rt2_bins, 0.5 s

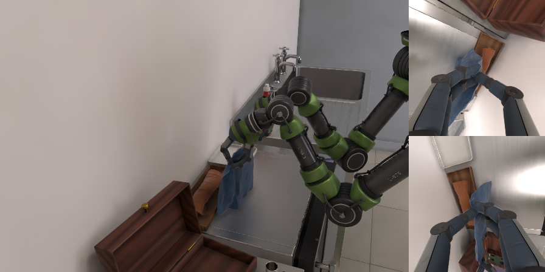R 597 -36 239, 34 -4 -94, -91 22 -34, 0, tips 0 -8 144, 12 3 147, -12 4 146. L 640 153 239, 34 -4 -94, 92 20 33, 0, tips 0 6 143, 12 -8 145, -12 -7 145. Base. Camera 413 1146 856, 27 -85 -46, -96 -28 -5

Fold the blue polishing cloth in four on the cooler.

0 78 140 84 131 150 128 255 128 128 128 128 128 128 128 128 128 78 139 84 130 150 128 255 128 128 128 128 128 128 128 128 128 128 128 128
